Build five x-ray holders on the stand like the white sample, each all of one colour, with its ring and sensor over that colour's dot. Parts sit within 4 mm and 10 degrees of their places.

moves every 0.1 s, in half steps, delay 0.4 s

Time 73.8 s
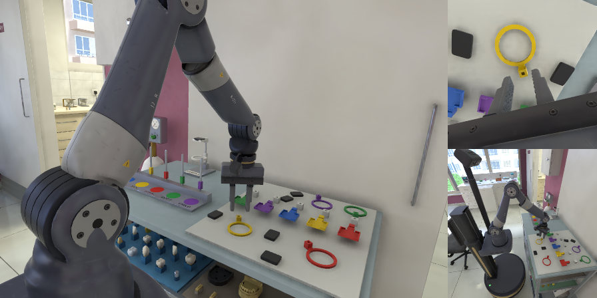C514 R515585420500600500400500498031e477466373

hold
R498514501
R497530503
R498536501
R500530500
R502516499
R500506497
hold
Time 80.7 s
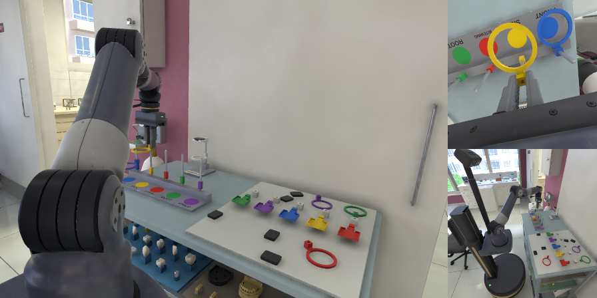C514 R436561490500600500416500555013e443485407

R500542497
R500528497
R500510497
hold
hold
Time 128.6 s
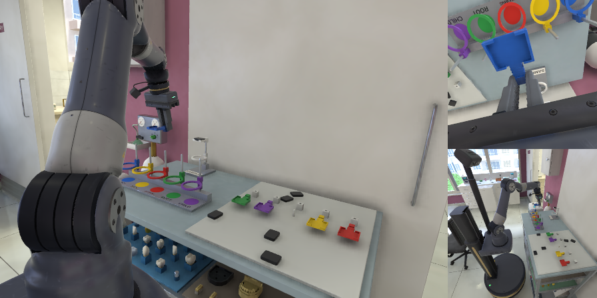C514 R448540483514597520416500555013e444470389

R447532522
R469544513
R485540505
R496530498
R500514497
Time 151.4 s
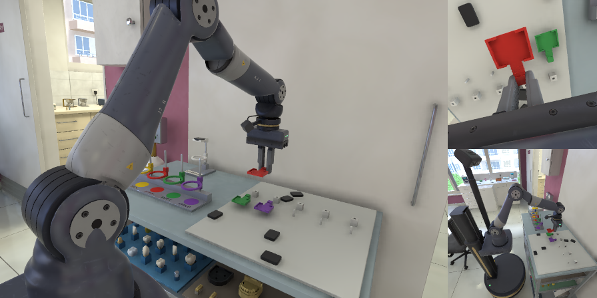C514 R531562439502600503416500555013e482470378

R407478546
R406478544
R406478544
R408480543
R409482545
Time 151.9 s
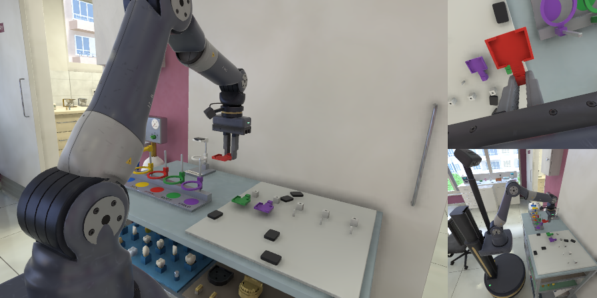C514 R506556452502600502416500555013e470467380

R406482544
R406484544
R408488543
R412494542
R428504536
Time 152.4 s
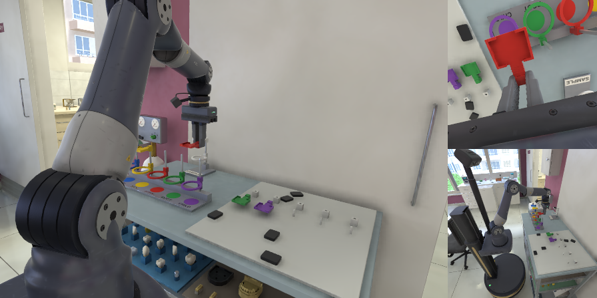C514 R480550465502600503416500555013e460468384

R450516522
R472524511
R491524502
R500518497
hold
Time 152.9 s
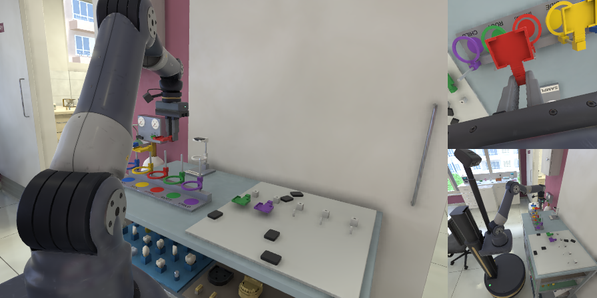C514 R456550477502600502416500555013e451473393

hold
hold
hold
hold
R503498497
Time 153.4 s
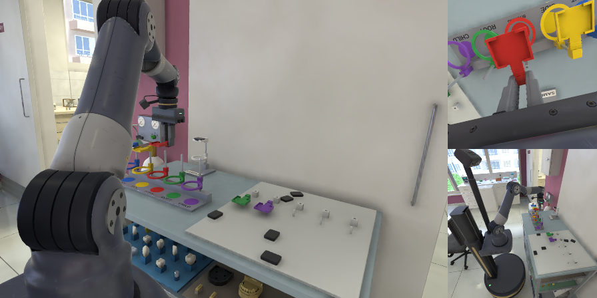C514 R455554478502600503416500555013e451474395

hold
R503498497
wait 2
R497500497
R494500500
R490502501
R490502501
R492504499
R494508500
R499510498
R502510499
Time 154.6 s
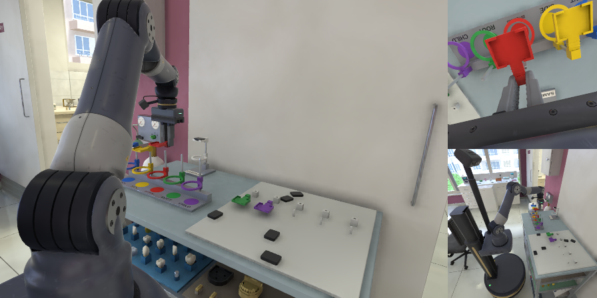C514 R454555478502600503416500555013e450474395

R502514499
R500518497
R500518497
R502516499
R503510497
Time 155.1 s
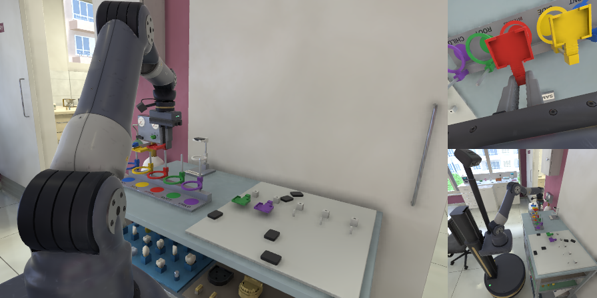C514 R452558479502600503416500555013e450475396

hold
hold
hold
R500500497500500500518
hold
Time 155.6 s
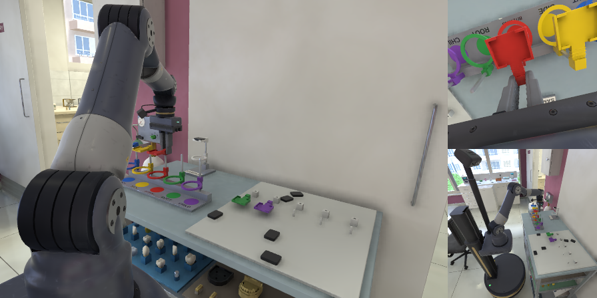C514 R452562479502600503416500555013e450476397

hold
hold
hold
hold
hold
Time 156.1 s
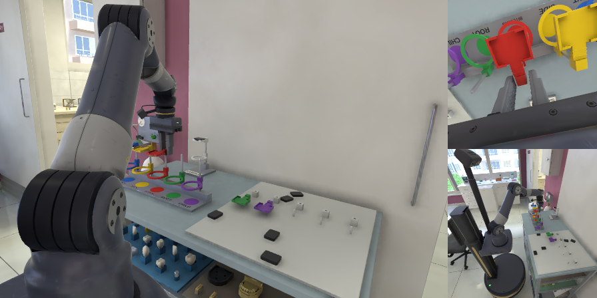C514 R452562479502600503416500555028e450476397

hold
R502484499
R503472497
R511464498
R526464496
R553478491
R578496486
R592514478
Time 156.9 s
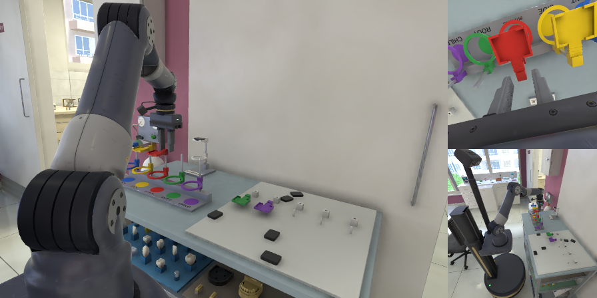C514 R453558479502600503416500555031e450475396

R598524473
R597530469
R596532464
R595534460
R589534460
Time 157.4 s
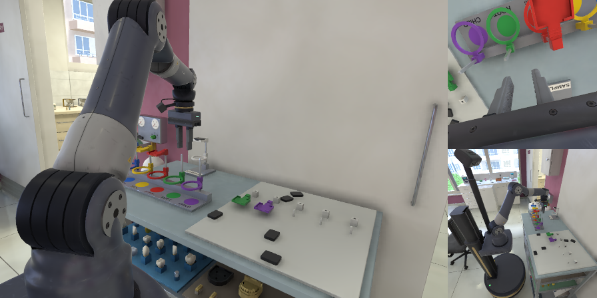C514 R471557476501600503416500555031e456474394

R589536460
R591538458
R590540457
R585544458
R579550463
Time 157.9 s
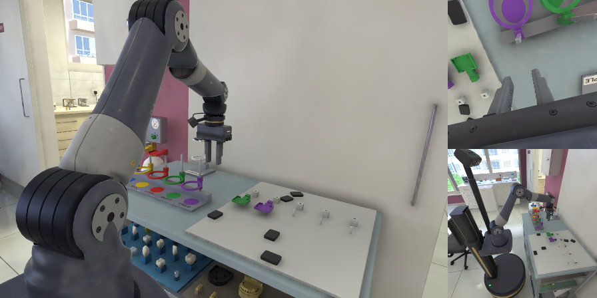C514 R499568465501600503416500555031e470475391

R572554467
R544556478500500497500
R519554489
R506542495
R502526496
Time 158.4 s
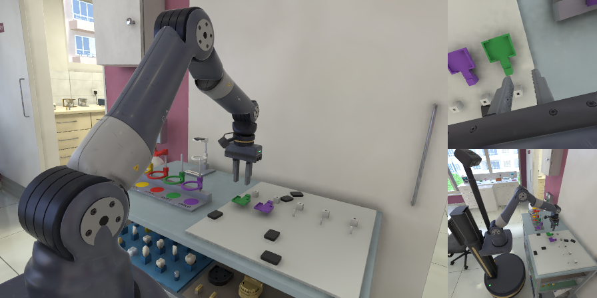C514 R520580455501600503416500555031e480478391

R499510498
R499502498
hold
hold
hold
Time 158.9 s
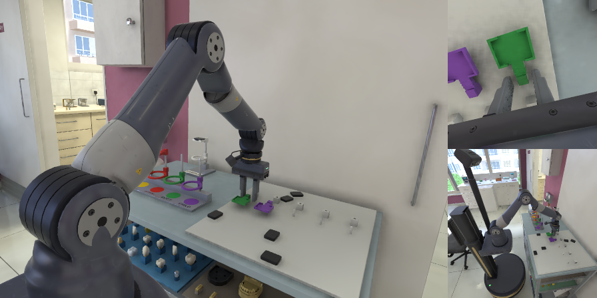C514 R525591453502600503416501555031e485483394

hold
R499498498
hold
hold
R499498498
hold
R499498498500500500469
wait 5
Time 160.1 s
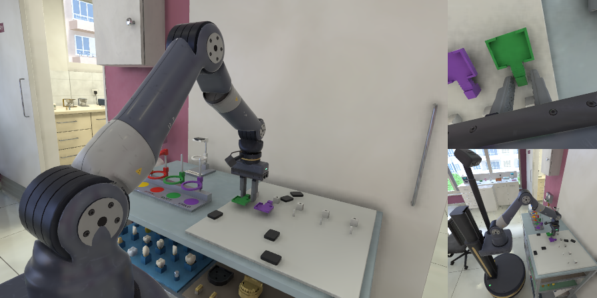C514 R525591453502600503416501555018e485483394

hold
R500488497
R500472497
R499454498
R494438500
R481424509
R468416518
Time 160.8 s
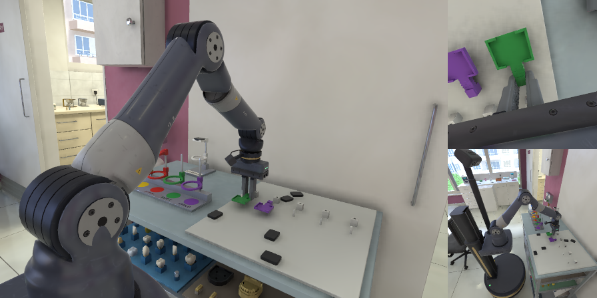C514 R524589453502600502416501555013e484482393

R449418526
R434428528
R423438527
R418444524500500503500
R411450519
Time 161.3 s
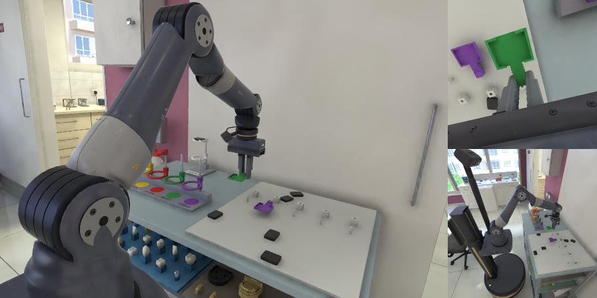C514 R519571456503600503416501555013e479477389

R409454518
R407458515
R406462513
R411472511498500501500
R426486509
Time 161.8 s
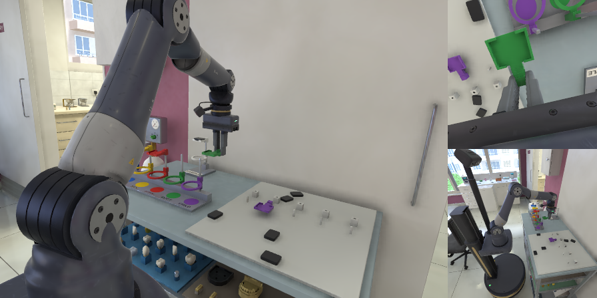C514 R495554464502600502416500555013e466470387

R446508508
R469526503
R486530499
R496522498
R500512497
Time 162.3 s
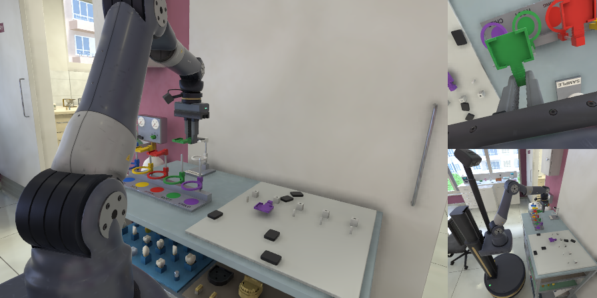C514 R473549467502600502416501555013e457469386

hold
hold
hold
hold
hold
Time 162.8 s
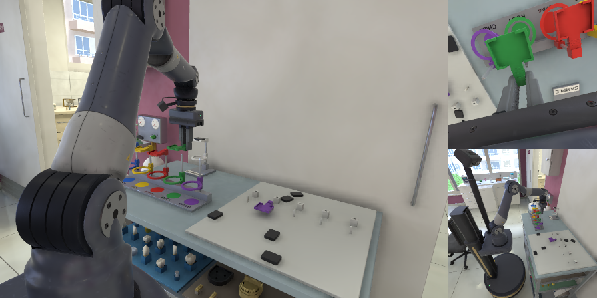C514 R471555468501600502416500555013e457469387

R503498497
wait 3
R497498497
R493500498
R489502499
R489502499
R490504498
R492508497
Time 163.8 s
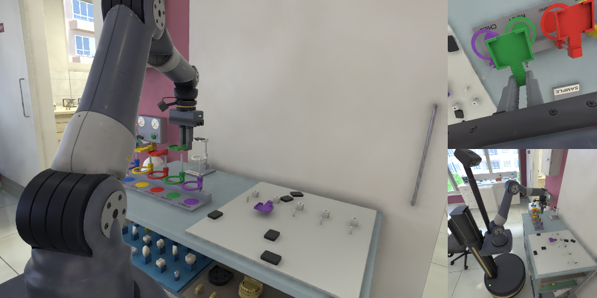C514 R471555468501600502416500555013e457469387

R496510498
R499512498
R502514499
R500516497
R500518497
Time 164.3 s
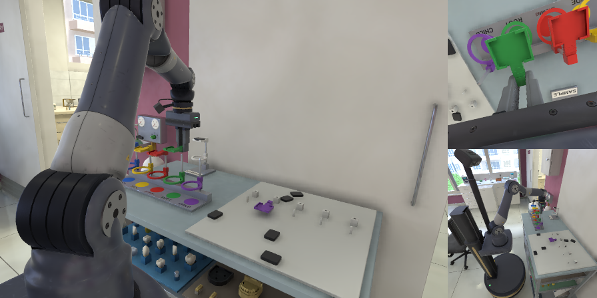C514 R468557468501600502416500555013e456470388

R502518499
R502512499
hold
hold
R500500497500500500518
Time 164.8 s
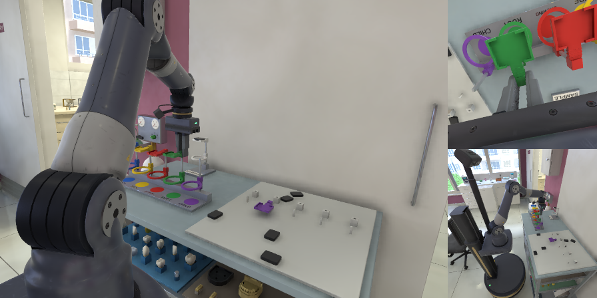C514 R468561468501600502416500555013e456470389

hold
hold
hold
hold
hold
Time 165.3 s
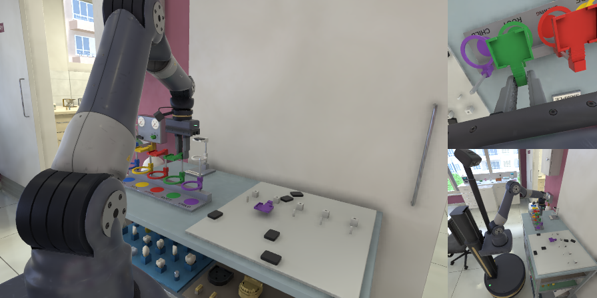C514 R468562468501600502416500555023e456471390

R503484497
R503470497
R513462494
R526460490
R557472483
R584492478
R598508473
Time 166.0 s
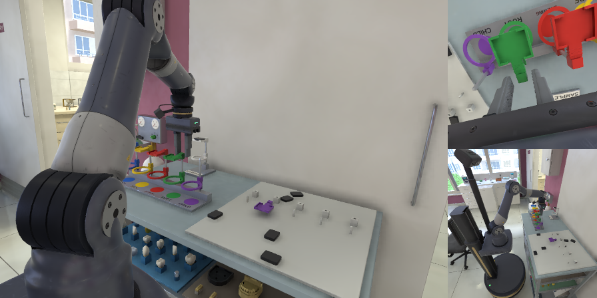C514 R469560468501600502416500555031e456470389

R603516472502500499500
R605520472
R601522473
R600526469
R600528466
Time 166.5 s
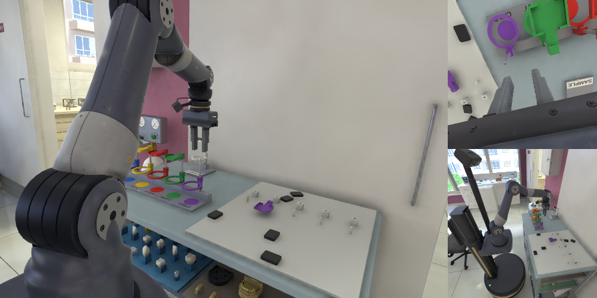C514 R485555464501600502416500555031e462469386

R597532466
R596536464
R591542461
R584550459
R567560461502500499500
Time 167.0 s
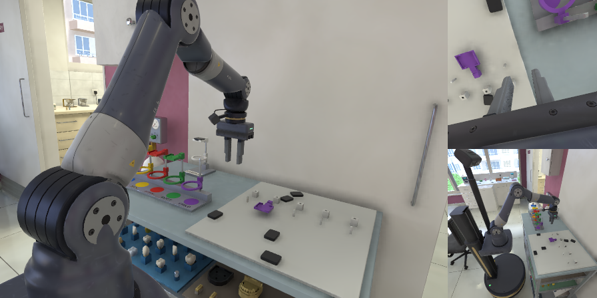C514 R514562456501600502416500555031e475472386

R551570467
R526570478
R511566488
R503548495
R500528497
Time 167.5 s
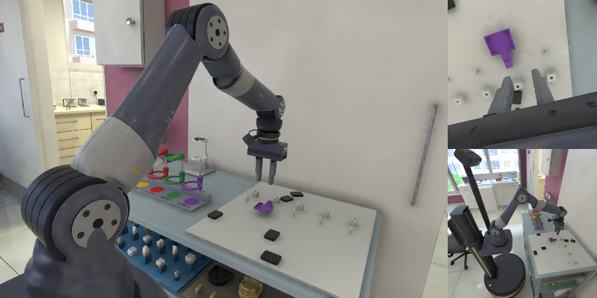C514 R538577445501600503416500555031e490480386

R499512498
hold
R499498498
hold
hold
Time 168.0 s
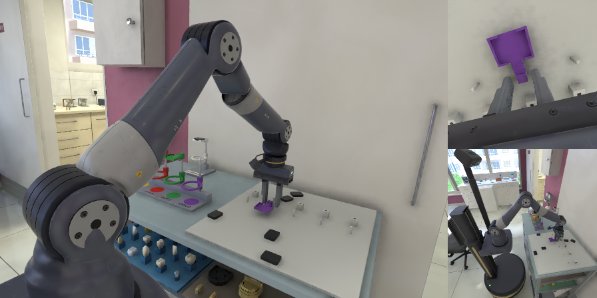C514 R541590442502600503416500555031e493484389

hold
hold
R499498498
hold
hold
R499498498500500500469
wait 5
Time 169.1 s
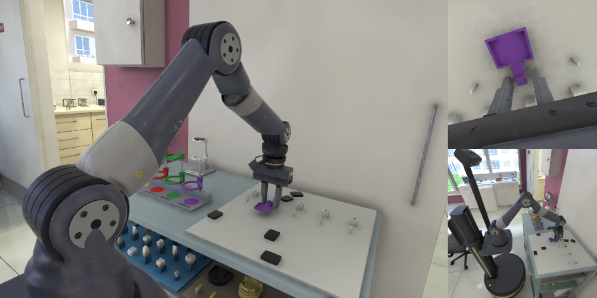C514 R541591443502600503416500555027e493484389

R499492498
R499478498
R496458498
R489440499
R470430505
R444424512
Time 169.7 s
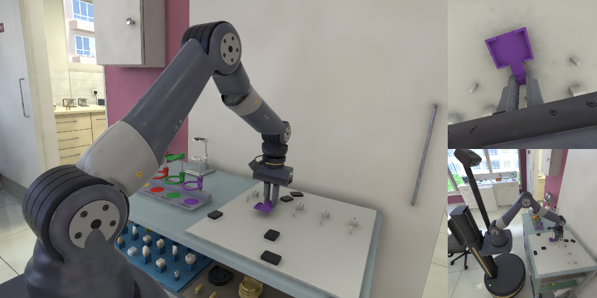C514 R541590443502600503416500555013e493483389

R422424517
R414430519
R408434522
R408438522498500501500
R406442523
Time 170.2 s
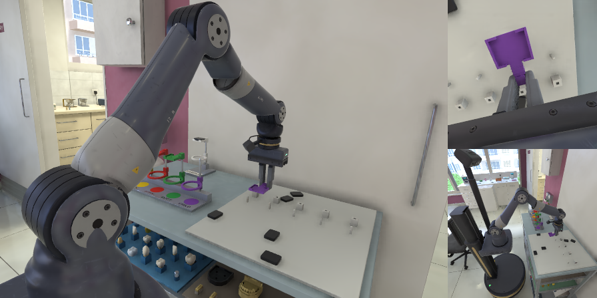C514 R532573445502600503416500555013e482474384

R406444523
R408450522
R415460521
R429482516
R451506511
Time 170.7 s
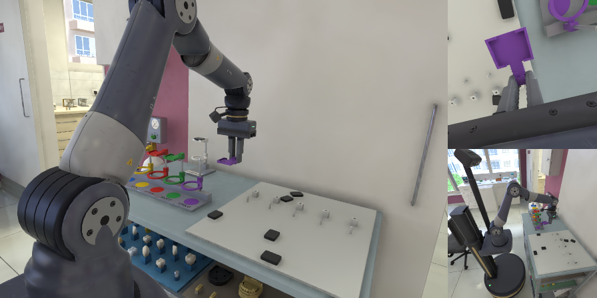C514 R510557451502600502416501555013e471468380

R473522505
R489528502
R499520498
hold
R500500497
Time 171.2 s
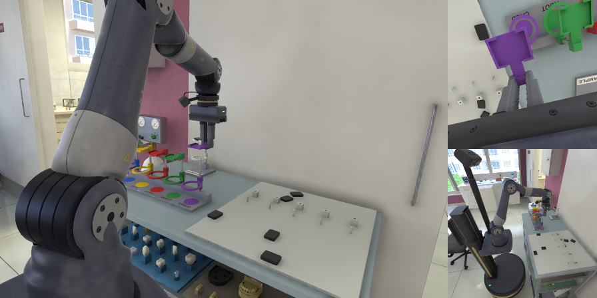C514 R489550456502600502416501555013e462465379

hold
hold
R497500500
R493500501
R490502501
R490504501
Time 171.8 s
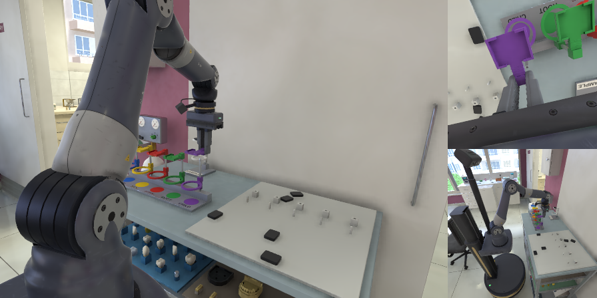C514 R487554457502600502416500555013e462466380

R493506501
R494508500
R499510498
R500512497
R500514497
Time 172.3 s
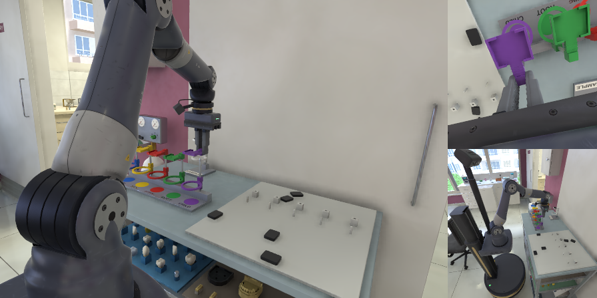C514 R485555457502600502416500555013e461466380

R500516497
R502518499
R502518499
hold
R499502498
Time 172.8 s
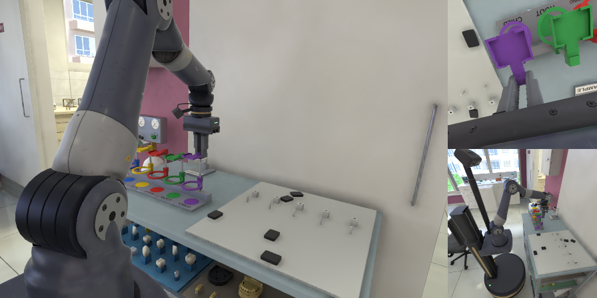C514 R485558458502600502416500555013e461467382

hold
R500500497
R500500497498500501518
hold
hold
